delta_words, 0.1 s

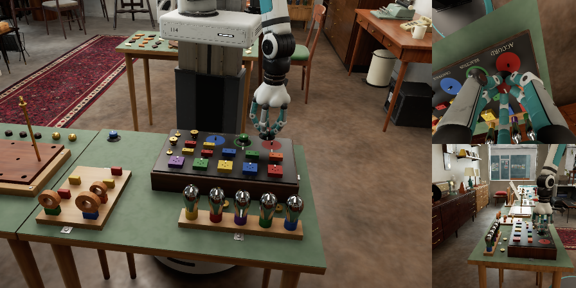R 173 495 899, 0 100 -1, 12 -1 -99, 20, tips 0 -18 146, 17 -6 146, 11 14 147, -11 15 146, -17 -5 146. Base. Camera 633, 2 53 85, 100 -3 0

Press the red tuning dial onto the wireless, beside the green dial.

R right 18 down 6 away 14 tipaway 1 ccw 1 close 15t500521487i474509482m481475479r518475480l527509481 B500500500
